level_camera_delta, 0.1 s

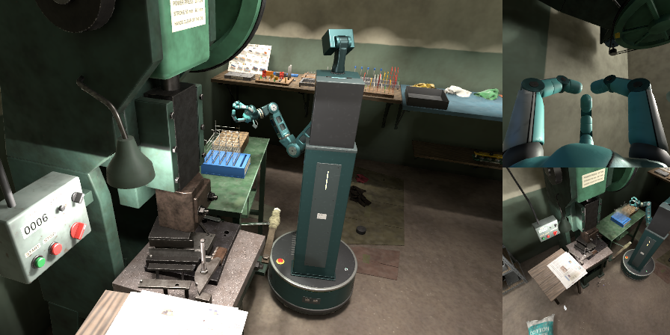R -78 632 1842, -79 -45 -42, 37 -89 25, 16, tips 0 -16 137, 14 8 137, -14 8 137. Base. Camera 1754, 1 47 88, 100 -3 0

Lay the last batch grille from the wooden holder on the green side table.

R494505529533492507501t500500500i500500500m500500500 B500500500
